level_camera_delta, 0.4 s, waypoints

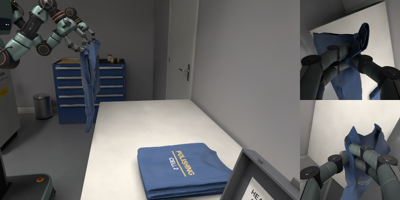R -322 86 1064, 56 82 9, -69 53 -50, 0, tips 0 -8 146, 12 6 148, -12 11 145. L -415 85 1619, 56 82 9, 81 -52 -25, 0, tips 0 9 145, 12 -5 147, -12 -5 146. Base. Camera 559, 1 31 95, 100 -2 0

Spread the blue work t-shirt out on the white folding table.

R518449500502498486500t500529482i500473485m500481492 L518449503503501486500t500472482i500523487m500521488
